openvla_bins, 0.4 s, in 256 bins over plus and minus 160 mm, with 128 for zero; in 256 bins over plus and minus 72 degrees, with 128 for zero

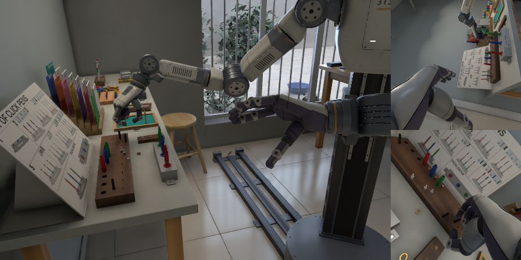R -234 -17 1022, 3 93 38, -81 25 -53, 14, tips 17 26 106, 17 66 108, 6 43 74, -10 40 66, -21 39 59. L 114 19 572, -81 58 4, 49 72 -49, 96, tips 15 12 123, 21 -106 124, 4 -106 125, -13 -107 122, -28 -104 102. Base. Camera 453, -4 -92 -39

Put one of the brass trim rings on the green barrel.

99 131 176 129 142 133 22 128 131 127 128 125 127 128 128 127 128 128 127 128 129 127 128 128 128 128 128 128 255 128 128 128 128 128 128 128 128 128 128 128 128 128 128 128 128 128 128
